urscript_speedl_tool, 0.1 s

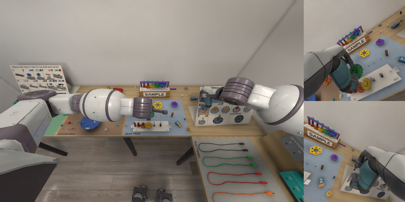R 302 482 381, 0 100 0, 15 0 99, 10, tips 24 37 133, 26 80 135, 9 54 93. L -19 563 368, 0 100 0, 0 0 -100, 12, tips 24 -32 134, 27 -75 135, 9 -55 83. Base. Head 9 50. Camera 710, 0 76 64, 100 0 0

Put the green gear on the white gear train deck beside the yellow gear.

speedl(in_tool([0.000, 0.000, 0.000, 0.00, 0.00, 0.00]), a=5) # right
rq_move(233) # right
set_thumb([0.000, 0.000, 0.000]) # right
set_index([0.000, 0.000, 0.000]) # right
set_middle([0.000, 0.000, 0.000]) # right
speedl(in_tool([0.073, 0.051, 0.107, 0.00, 0.00, 0.00]), a=5) # left
rq_move(233) # left
set_thumb([0.000, 0.000, 0.000]) # left
set_index([0.000, 0.000, 0.000]) # left
set_middle([0.000, 0.000, 0.000]) # left
set_base([0.000, 0.000, 0.00])
set_head([0.00, 0.00])
